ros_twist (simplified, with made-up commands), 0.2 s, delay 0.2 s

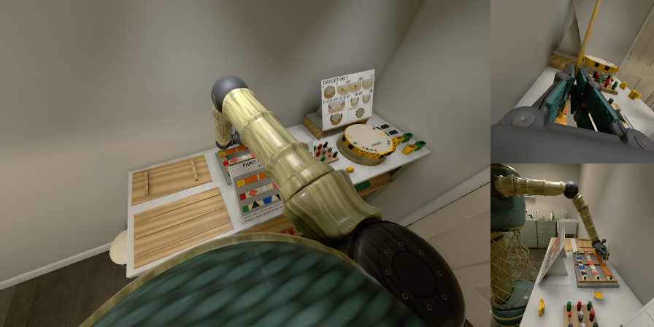R 819 -490 135, -9 -100 0, -100 9 0, 7. Base. Head -27 50. Camera 119 -35 825, 58 -29 -76, -45 -89 0

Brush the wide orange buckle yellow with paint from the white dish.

twist: {linear: {x: 0.033, y: 0.038, z: 0.037}, angular: {x: 0.00, y: 0.00, z: 0.00}}
gripper: {position: 0.000}
cmd_vel: {linear: {x: 0.000, y: 0.000}, angular: {z: 0.00}}
head: {pan: 0.00, tilt: 0.00}
